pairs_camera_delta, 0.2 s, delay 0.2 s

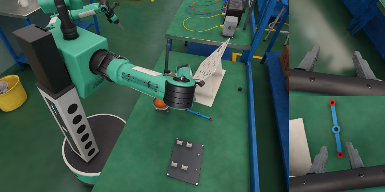R 281 33 1128, 35 78 52, -49 63 -61, 39. L -197 -570 1572, 47 42 77, 45 64 -62, 68. Base. Camera 921, -2 -70 -71

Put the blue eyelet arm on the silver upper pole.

R: position x=+9 y=+22 z=+16 rotation rx=+0.0 ry=+0.3 rz=+0.4 | L: position x=+0 y=+0 z=+0 rotation rx=-0.1 ry=+0.0 rz=+0.0 | base forward=+0 left=+0 turn_left=+0.0
